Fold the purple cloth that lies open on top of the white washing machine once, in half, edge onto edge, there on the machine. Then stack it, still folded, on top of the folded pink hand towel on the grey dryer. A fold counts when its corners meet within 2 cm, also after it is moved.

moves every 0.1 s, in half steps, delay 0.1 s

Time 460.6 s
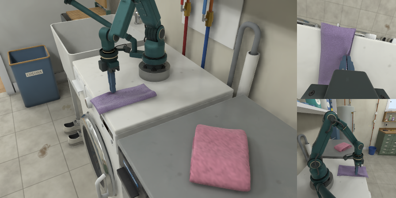C536 R461641465500600500445500584002

R496466502
R496460506
R495468509498500501500
R495488512
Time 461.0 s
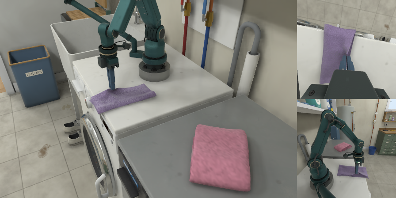C536 R461637466500600500446500584002

R495514513
R495532513
R498536510
R498528505
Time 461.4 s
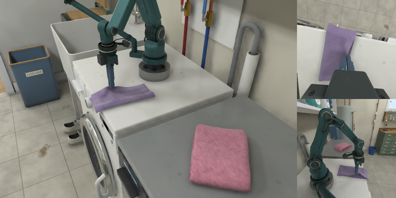C536 R460637468500600499446501584002

R499516503
hold
hold
hold
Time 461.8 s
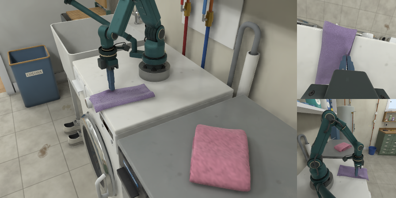C536 R460641469500600499446500584002

R500500500500500500520
hold
hold
hold
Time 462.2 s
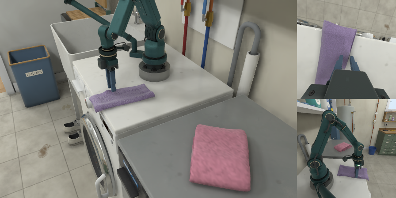C536 R460641469500600499446500584022

hold
R500492500
R501484502
R504472503500500500503
R508464503
R509466505
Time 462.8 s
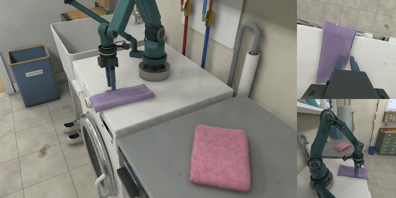C536 R460639469500600499446500584025

R509474505
R506486504
hold
hold
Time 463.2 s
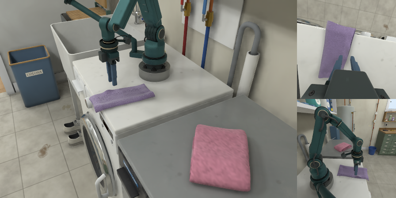C536 R461634470500600499446500584025

hold
R513500503500504496500
R529502508500508491500
R555506517501514484500
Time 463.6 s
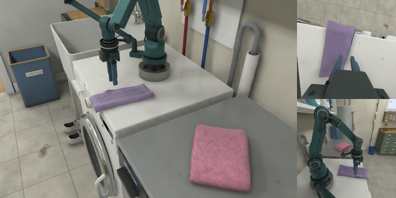C536 R462633470501600499447501585025

R576510523501518479497
R592514528502520477500
R597518530502520477500
R592524528502516481500
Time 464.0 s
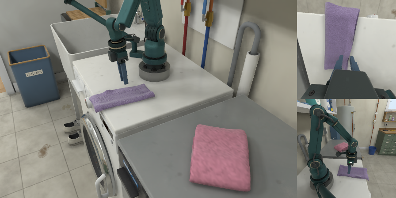C536 R477636474514599499458507590022

R582528526502512486500
R563528520
R545522514500502496500
R523512506
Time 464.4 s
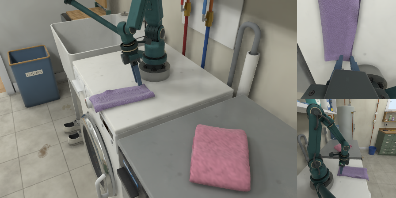C536 R488640478519598499463508592022

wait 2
R500500500
hold
R500502500
R498504501
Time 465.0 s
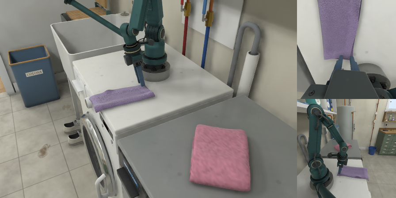C536 R490641478520598499463509592022

R496508504
R494510505
R494512505
R496512502
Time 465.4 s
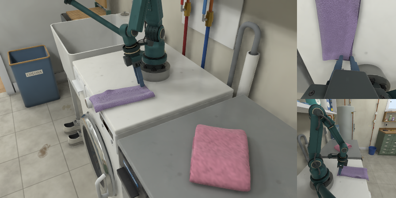C536 R490642479520598499463509592022

R498514501
R500514500
R500516500
R500514500
